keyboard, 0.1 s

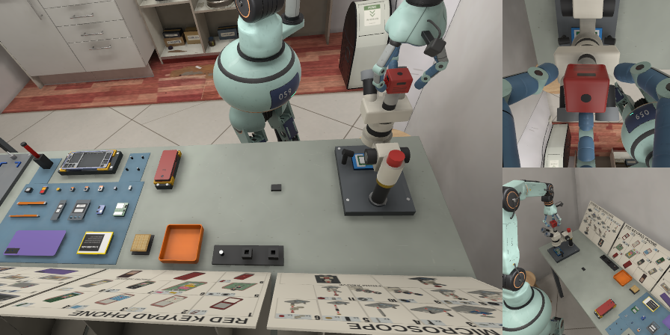R 254 380 495, 0 100 -1, -84 1 54, 62, tips 0 -40 146, 34 20 146, -33 19 146. Base. Camera 1514, -10 79 61, 99 13 0

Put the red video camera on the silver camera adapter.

> z2 middle 0 0 1
